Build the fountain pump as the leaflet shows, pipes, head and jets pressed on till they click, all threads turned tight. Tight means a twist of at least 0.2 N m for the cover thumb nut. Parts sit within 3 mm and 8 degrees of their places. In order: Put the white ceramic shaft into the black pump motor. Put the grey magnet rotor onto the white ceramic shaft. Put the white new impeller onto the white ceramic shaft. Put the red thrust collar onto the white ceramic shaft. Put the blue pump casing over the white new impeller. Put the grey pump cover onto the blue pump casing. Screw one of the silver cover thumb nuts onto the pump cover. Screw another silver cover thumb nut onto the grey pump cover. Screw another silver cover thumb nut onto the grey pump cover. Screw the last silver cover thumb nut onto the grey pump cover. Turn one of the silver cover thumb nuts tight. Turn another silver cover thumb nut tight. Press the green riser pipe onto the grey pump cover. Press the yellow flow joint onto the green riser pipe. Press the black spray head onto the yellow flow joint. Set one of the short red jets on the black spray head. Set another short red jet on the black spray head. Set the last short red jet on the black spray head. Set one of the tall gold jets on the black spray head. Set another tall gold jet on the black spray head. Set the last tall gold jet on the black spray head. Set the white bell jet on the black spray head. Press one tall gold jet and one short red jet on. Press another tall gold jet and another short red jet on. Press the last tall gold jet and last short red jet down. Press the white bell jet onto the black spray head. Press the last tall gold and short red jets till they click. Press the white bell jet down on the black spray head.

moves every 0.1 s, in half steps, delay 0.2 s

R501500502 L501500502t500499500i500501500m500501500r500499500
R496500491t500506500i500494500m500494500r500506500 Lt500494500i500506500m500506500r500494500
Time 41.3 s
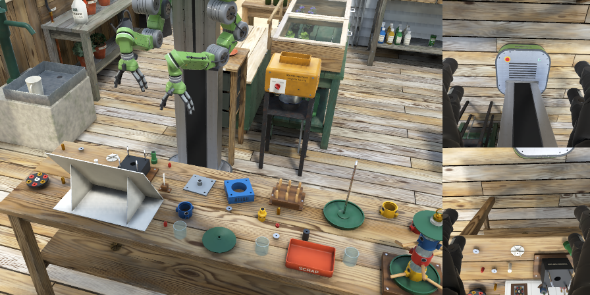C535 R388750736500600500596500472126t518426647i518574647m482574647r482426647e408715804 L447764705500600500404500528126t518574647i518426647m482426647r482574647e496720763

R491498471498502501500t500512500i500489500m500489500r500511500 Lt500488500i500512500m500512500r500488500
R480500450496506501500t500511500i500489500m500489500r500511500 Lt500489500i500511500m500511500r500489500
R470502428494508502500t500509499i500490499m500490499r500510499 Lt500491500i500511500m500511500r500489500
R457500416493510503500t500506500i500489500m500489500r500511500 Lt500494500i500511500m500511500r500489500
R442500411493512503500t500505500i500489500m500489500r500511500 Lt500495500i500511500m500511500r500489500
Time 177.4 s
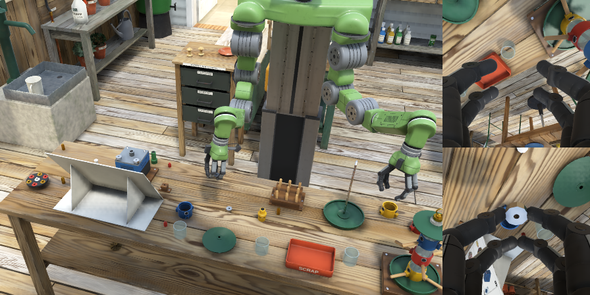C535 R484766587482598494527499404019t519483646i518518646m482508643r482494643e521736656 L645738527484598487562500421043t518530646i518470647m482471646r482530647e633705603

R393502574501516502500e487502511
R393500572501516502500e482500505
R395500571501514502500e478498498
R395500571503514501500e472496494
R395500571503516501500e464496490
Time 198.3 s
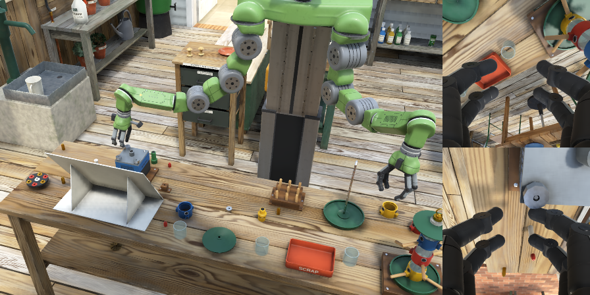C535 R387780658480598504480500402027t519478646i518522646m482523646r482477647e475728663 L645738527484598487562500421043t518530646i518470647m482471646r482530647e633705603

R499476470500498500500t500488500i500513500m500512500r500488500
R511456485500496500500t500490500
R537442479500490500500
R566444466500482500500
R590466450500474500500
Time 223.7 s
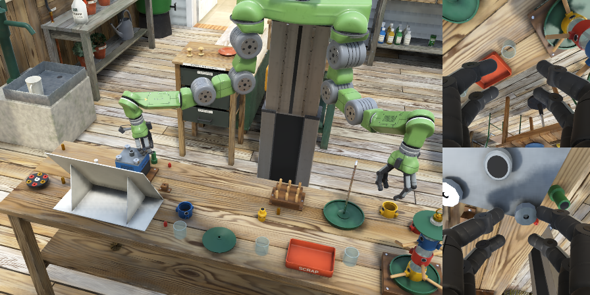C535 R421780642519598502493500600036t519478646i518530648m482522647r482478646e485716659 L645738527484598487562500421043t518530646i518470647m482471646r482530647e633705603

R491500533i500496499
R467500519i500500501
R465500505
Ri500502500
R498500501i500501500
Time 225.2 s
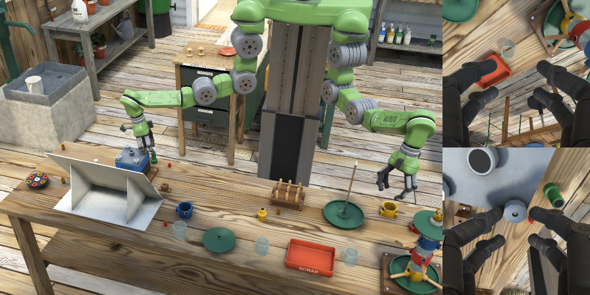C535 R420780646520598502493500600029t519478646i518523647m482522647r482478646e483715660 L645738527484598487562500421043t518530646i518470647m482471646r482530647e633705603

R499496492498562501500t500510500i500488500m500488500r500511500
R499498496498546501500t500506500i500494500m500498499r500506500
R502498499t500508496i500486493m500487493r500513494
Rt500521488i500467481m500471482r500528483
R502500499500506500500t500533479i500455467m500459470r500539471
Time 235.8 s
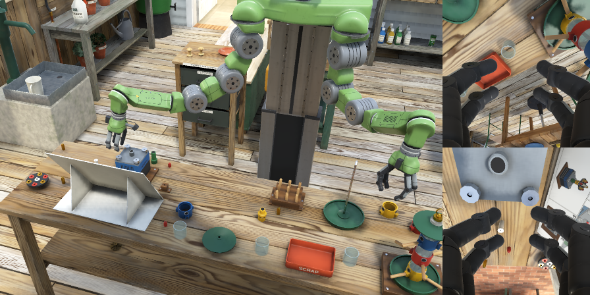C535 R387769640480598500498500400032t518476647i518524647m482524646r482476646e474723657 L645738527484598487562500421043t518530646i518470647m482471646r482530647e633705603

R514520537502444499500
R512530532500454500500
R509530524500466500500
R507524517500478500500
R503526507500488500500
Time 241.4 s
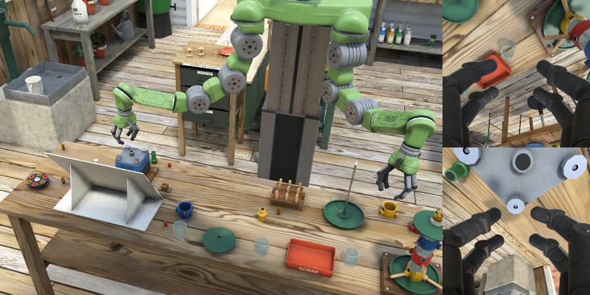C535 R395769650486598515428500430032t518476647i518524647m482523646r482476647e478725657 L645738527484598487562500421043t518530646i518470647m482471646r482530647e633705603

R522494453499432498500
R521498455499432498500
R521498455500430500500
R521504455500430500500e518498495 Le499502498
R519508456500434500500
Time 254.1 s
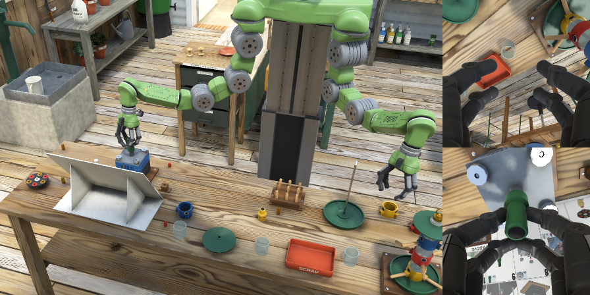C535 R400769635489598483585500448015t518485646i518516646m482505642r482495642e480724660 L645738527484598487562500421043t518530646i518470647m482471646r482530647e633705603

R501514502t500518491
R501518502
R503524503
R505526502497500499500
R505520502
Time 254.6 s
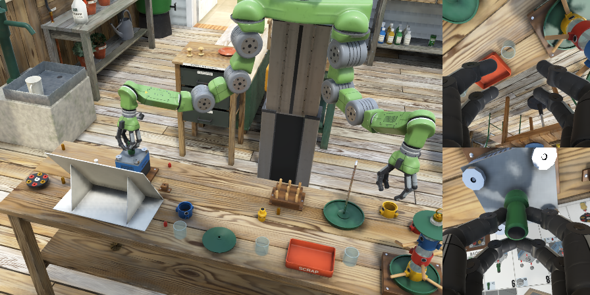C535 R400773635489598483585500448015t518485646i518516646m482505642r482495642e481725660 L645738527484598487562500421043t518530646i518470647m482471646r482530647e633705603

Rt500521490i500469484m500482489r500519489
Rt500524488i500467482m500479487r500522486
Rt500525487i500465480m500477486r500523485
R505520502
R507532502r500524485
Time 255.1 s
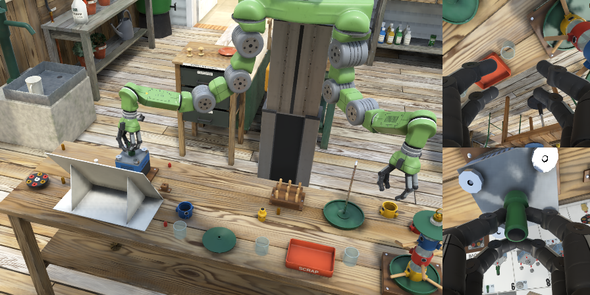C535 R400774635489598482585500448014t518485645i518516645m482505641r482495642e481725660 L646738527484598487562500421043t518530646i518470647m482471646r482530647e633705603

R508544503499500496500t501526487i500464480m500476485
R508544503t501526486i500462478m500475484r500526483
Rt501528485i500460477m500473482r500528481
Rt501529484i500459475m500472481r500529480
Rt501530483i500458474m500470479r500530479
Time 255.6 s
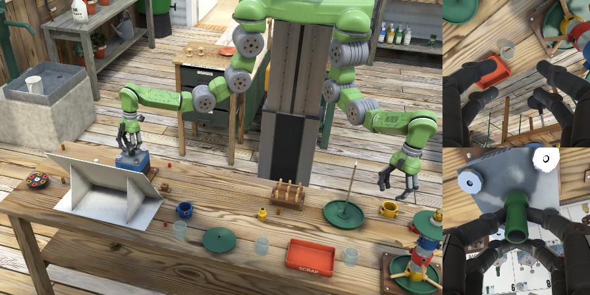C535 R400775635488598482585501448014t518486645i518516644m482505641r482495642e480726660 L646738527484598487562500421043t518530646i518470647m482471646r482530647e633705603

R508538503t501531483i500457473m500470478r500531478
R505516502499500498500t500531482r500531477
R503496503500500500500i500457472m500469478
R501492502
Rt501531482i500457472m500470478r500530478
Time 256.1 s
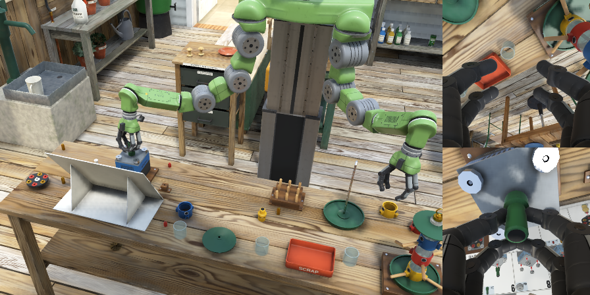C535 R400774635489598483585501448014t518486645i518516644m482505641r482495641e481726660 L646738527484598487562500421043t518530646i518470647m482471646r482530647e633705603

Rt501530483i500458473m500471479r500529479
Rt500529484i500458474m500472481r500529480
Rt500523489i500467482m500478486r500522486
R501498504t500508497i500488496m500492496r500508496
R503502503t500500499i500500501m500500501r500500501
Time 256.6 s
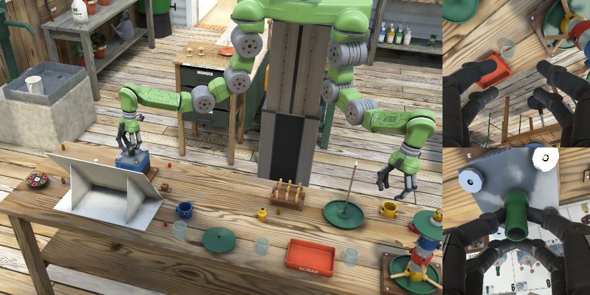C535 R400774635489598482585500448015t518485645i518516645m482505641r482495642e481726660 L645738527484598487562500421043t518530646i518470647m482471646r482530647e633705603

Rt500499500i500501500m500501500r500499500
Rt500499499i500501499m500501499r500499499
R501502502t500499499i500502499m500501499r500499499
R501498502t500495500i500505500m500508501r500493501
R501478502t500486501i500513501m500518503r500482503
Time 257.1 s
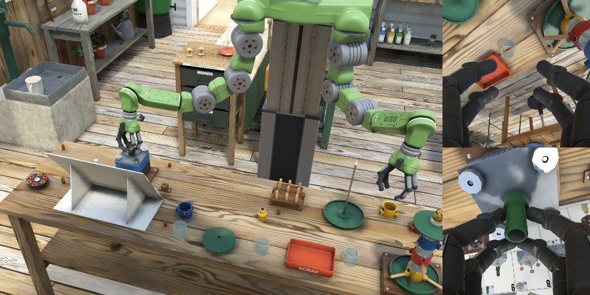C535 R400774635489598483585500448021t518482645i518519645m482508642r482492642e481726660 L645738527484598487562500421043t518530646i518470647m482471646r482530647e633705603

R504454499t500485502i500514501m500522504r500478504
R513428490500498500500t500490501i500510501m500517503r500482503
R527418481500496500500m500510502
R554438457500494500500r500495500
R582468436499490498500m500503500r500497500
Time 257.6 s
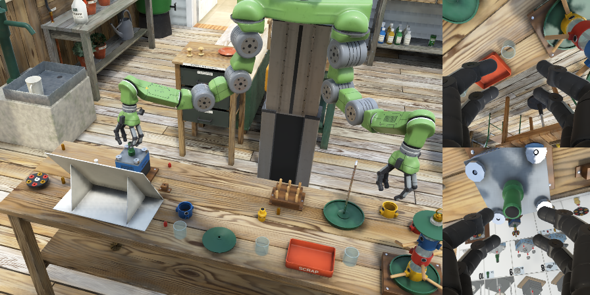C535 R402761633489598482586501449050t518467646i518533646m482530646r482469646e481722659 L645738527484598487562500421043t518530646i518470647m482471646r482530647e633705603

R597498428499488498500m500502500
R600518427499488498500
R602528430501488497500
R601530433499488498500
R604530436499488498500
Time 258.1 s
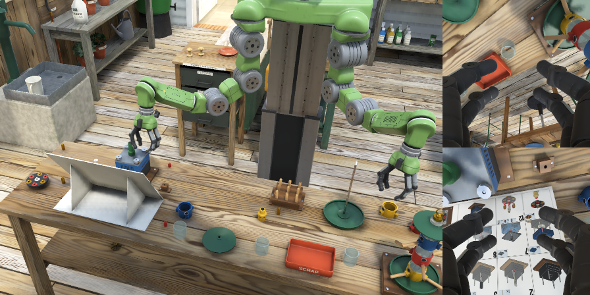C535 R429761612491598482591501459050t518467646i518533647m482533646r482467646e497728655 L645738527484598487562500421043t518530646i518470647m482471646r482530647e633705603

R605528438499488498500
R603528441499488498500
R607530444499488498500
R609530445499488498500
R609528449497488499500
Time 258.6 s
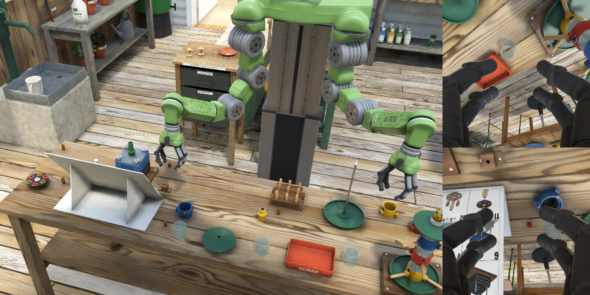C535 R455768596493598481595501468050t518467646i518533647m482533646r482467646e513734657 L645738527484598487562500421043t518530646i518470647m482471646r482530647e633705603

R610528451497488499500
R610528453499488498500
R612528457499488498500
R613528460499488498500
R614530462499488498500
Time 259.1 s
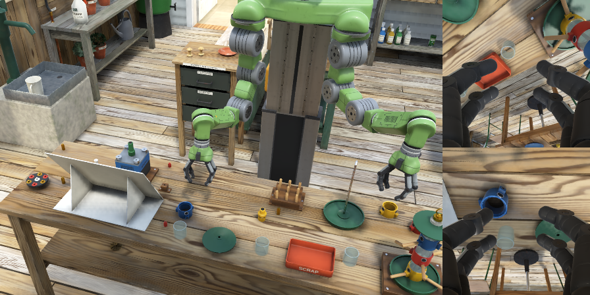C535 R486776582495598481598501479050t518467646i518533647m482533646r482467646e522738660 L645738527484598487562500421043t518530646i518470647m482471646r482530647e633705603

R614528462497488499500
R615528466497488499500
R617526470499488498500
R616528472499488496500
R615530475499488496500
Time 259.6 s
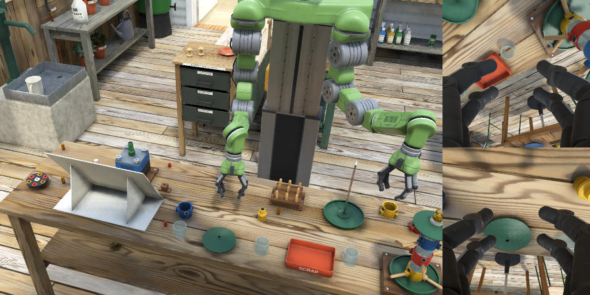C535 R517784572496598480599502489050t518467646i518533647m482533646r482467646e525740660 L645738527484598487562500421043t518530646i518470647m482471646r482530647e633705603

R599536479499490498500
R580542484499492498500
R552538491
R528530495
R511514500499498498500
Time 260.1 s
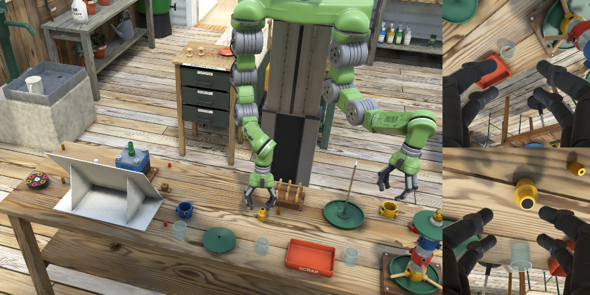C535 R542794567499598480600501497050t518467646i518533647m482533646r482467646e528741655 L646738527484598487562500421043t518530646i518470647m482471646r482530647e633705603

R501504502
Re499488503
hold
hold
R499514503t500502500i500497500m500497500r500502500
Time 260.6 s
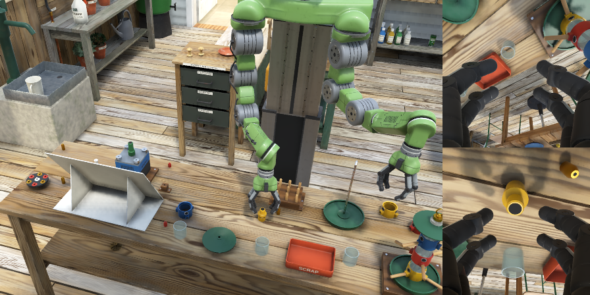C535 R543797567499598480600500498050t518467646i518533647m482533646r482467646e528741655 L645738527484598487562500421043t518530646i518470647m482471646r482530647e633705603

R496528501t500508500i500492500m500492500r500508500
R496526501497500499500t500511500i500488500m500488500r500511500
R499516503t500511500i500488500m500488500r500511500
Rt500511500i500488500m500488500r500511500
R499500503500500500500t500504499i500493498m500493498r500506498
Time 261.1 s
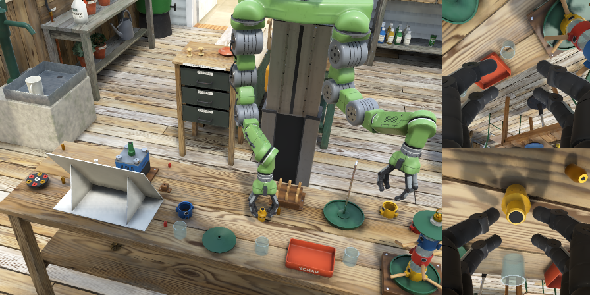C535 R543802567500598479600500498029t518478646i518523647m482523647r482477646e528742655 L645738527484598487562500421043t518530646i518470647m482471646r482530647e633705603

Rt500518492i500474488m500474488r500526489
Rt500499500i500500501m500498500r500503500
Rt500497501i500502501r500498503
R498494501t500514495i500479491m500489496r500511496
R499476503t500530484i500459473m500465476r500534477
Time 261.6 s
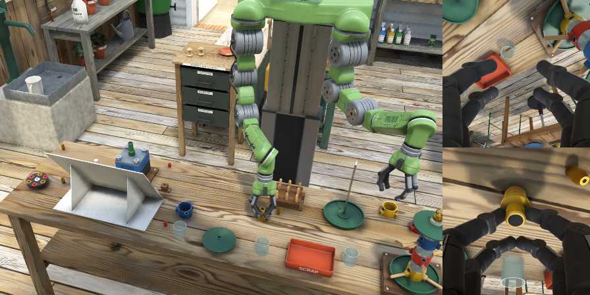C535 R543802567500598480600500498020t518481646i518517647m482511645r482489645e528742655 L646738527484598487562500421043t518530646i518470647m482471646r482530647e633705603

R501454502t500536477i500452463m500459466r500541466
R503424501t501532481i500456469m500467475r500533475
R504400499t501530483i500457471m500469478r500531478
R504382500t500529484i500458472m500470479r500530479
R506372500t500529485i500458473m500470480r500530480
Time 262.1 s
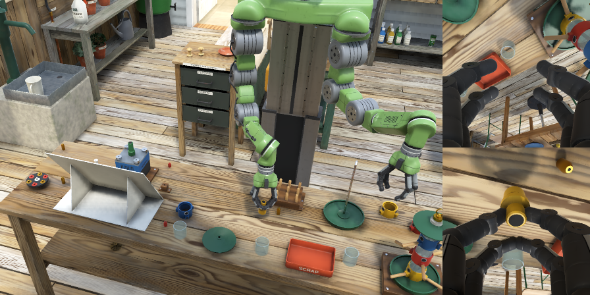C535 R544786566500598479600500498014t519485645i518515645m482504641r482495641e528739654 L645738527484598487562500421043t518530646i518470647m482471646r482530647e633705603

R506370498t500528485i500459474m500471480r500529481
R506370498
R508368499t500527486i500460476m500472482r500528482
R516374496i500461477m500473483r500527483
R548404481t500526487i500462477
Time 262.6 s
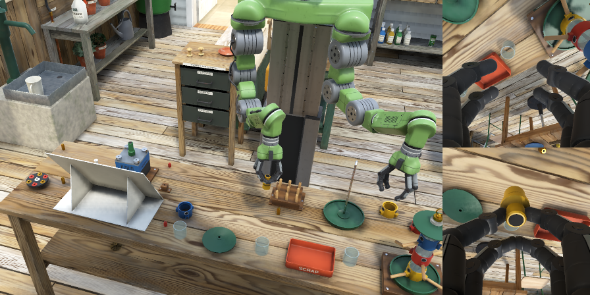C535 R545751565500598479600500498014t518485645i518515646m482504642r482495642e531727645 L646738527484598487562500421043t518530646i518470647m482471646r482530647e633705603

R580442469t500525488i500463478m500474484r500526484
R589484465i500463479m500475484r500525485
R582516468t500524488i500465480m500476485r500524485
R558528478t500523489i500466481m500478486r500523486
R532524490t500522490i500467483m500479488r500521488
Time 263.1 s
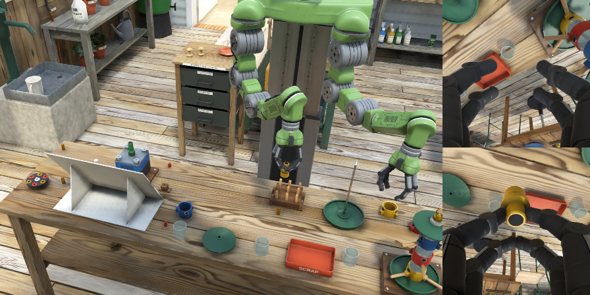C535 R566741557499598480600500498014t518485645i518515646m482504642r482494642e540717632 L646738527484598487562500421043t518530646i518470647m482471646r482530647e633705603

R513512499t500521490i500468483m500480488
R501502504i500469484m500481489r500520489
Rt500520491i500470485r500519490
Rt500519491m500482490r500518490
Ri501471485
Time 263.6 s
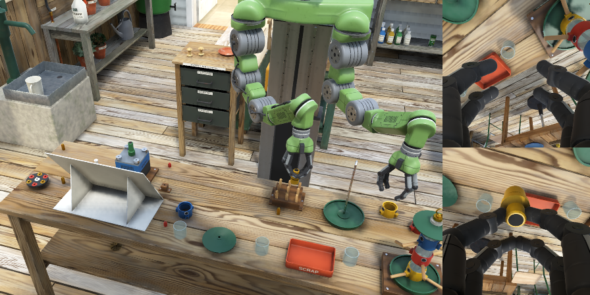C535 R569743556500598480600500498015t518484646i518515646m482504642r482494643e542720630 L645738527484598487562500421043t518530646i518470647m482471646r482530647e633705603

Rt500519492i501471486m500483491
Ri501472486r500517491
R495498504i501472486
hold
Rt500517493i501474488m500485492r500515492
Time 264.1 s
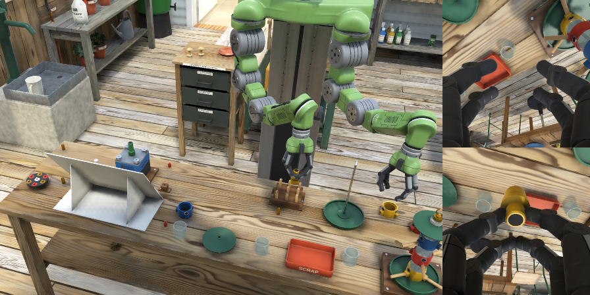C535 R569743556500598480600500498015t518484646i518515646m482504643r482494643e542720630 L646738527484598487562500421043t518530646i518470647m482471646r482530647e633705603

Ri501475488m500486492
Rt500516493i501476489m500486493r500514493
Ri501477489m500487493r500513493 B500498500
Rt500515494i501477490m500488494r500512494 B499494500
Ri501477490 B498489500
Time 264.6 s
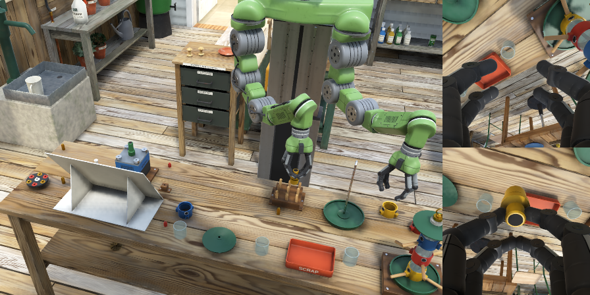C535 R569743556500598480600500498015t518484646i518515646m482505643r482494643e542720630 L645738527484598487562500421043t518530646i518470647m482471646r482530647e633705603

R495498504i501478490 B498482500
B497476500
B496470500
Rt500514494i501479491m500489495r500511495 B495464500
Ri501479491m500490495 B494459500
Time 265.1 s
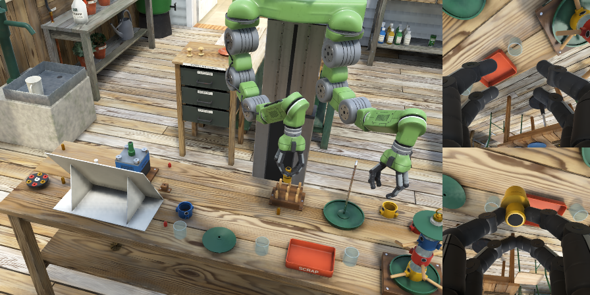C535 R559743560500598480600500498015t518484646i518515646m482505643r482494643e532720635 L636738531484598487562500421043t518530646i518470647m482471646r482530647e623705608

Ri501479491 B494454500
Ri501479491 B493450500
B492445500
B492442500
Ri501480492r500510495 B492438499
